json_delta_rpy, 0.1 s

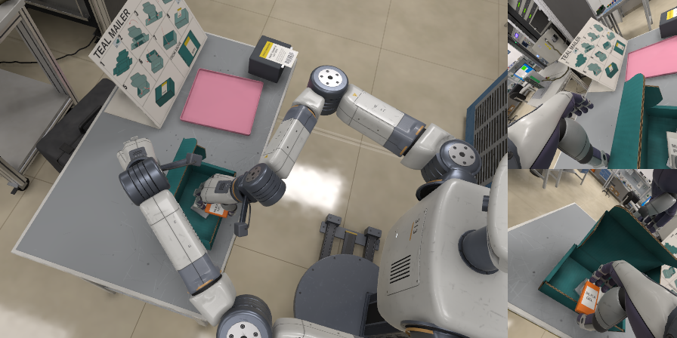R 564 -16 97, 0 -1 -100, 100 2 0, 59, tips 15 9 125, 21 83 125, 4 83 125, -12 78 122, -27 80 109. L 737 -31 192, 7 -8 -99, -66 74 -11, 86, tips 15 4 124, 21 -98 125, 4 -97 125, -12 -98 121, -28 -98 106. Base. Camera 435 288 994, 7 -44 -89, -95 -30 7

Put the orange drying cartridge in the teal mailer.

{"right": {"position": {"x": 13.2, "y": 9.9, "z": -3.7}, "grip": 0.60}, "left": {"grip": 0.89}}
